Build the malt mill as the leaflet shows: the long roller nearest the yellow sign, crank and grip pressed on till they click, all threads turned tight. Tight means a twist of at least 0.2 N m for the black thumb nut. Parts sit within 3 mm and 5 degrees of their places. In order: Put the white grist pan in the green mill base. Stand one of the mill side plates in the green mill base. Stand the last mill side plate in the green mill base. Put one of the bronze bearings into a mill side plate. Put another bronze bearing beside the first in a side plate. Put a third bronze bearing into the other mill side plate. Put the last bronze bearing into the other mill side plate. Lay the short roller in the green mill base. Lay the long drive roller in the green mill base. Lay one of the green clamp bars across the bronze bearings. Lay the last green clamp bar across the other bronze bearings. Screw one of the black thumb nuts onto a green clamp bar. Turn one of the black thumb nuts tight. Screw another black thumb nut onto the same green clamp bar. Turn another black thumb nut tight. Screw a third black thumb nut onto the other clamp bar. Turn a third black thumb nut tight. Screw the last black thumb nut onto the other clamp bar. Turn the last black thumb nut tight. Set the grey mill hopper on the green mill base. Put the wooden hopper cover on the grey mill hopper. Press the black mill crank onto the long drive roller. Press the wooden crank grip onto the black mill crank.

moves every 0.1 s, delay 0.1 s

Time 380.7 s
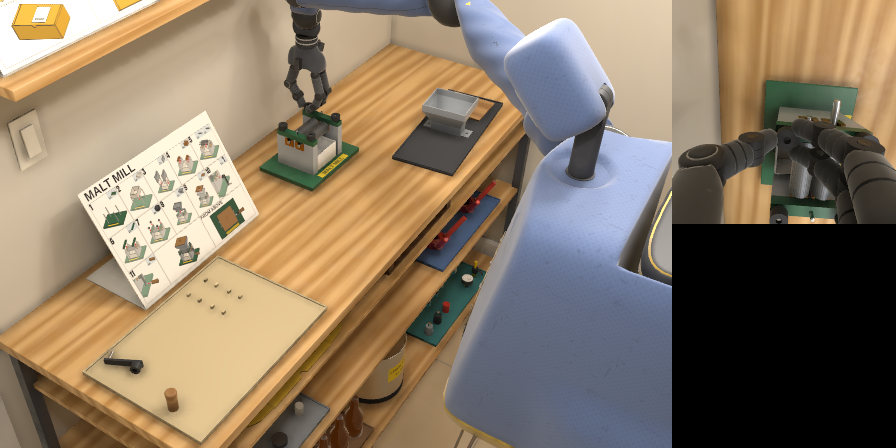C539 R482788742499600500580500440012t500482675i515517678m485516677e570682675

R502498499500550500500
R503498499499550500500
R503498498499550500500
R503498498500549500500
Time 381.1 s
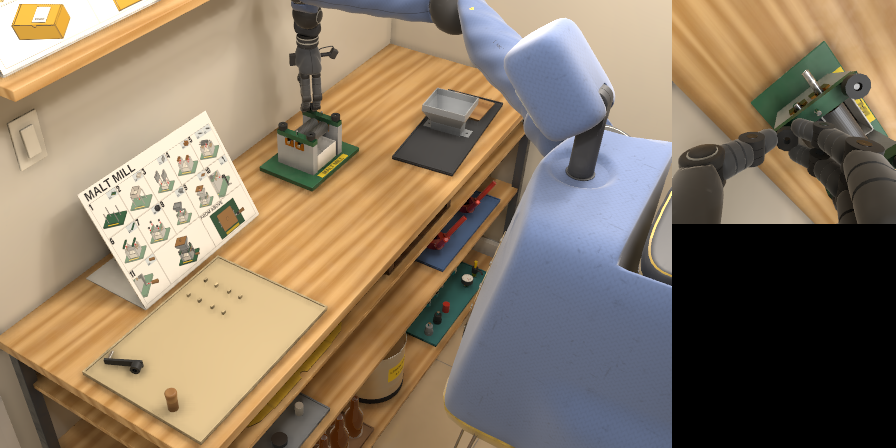C539 R483788743499600500516500401012t500482675i515517678m485516677e570687676

R503498498500549500500e493509499
R503497497499549500500
R503497497499548500500e490503497
R503498497500547500500
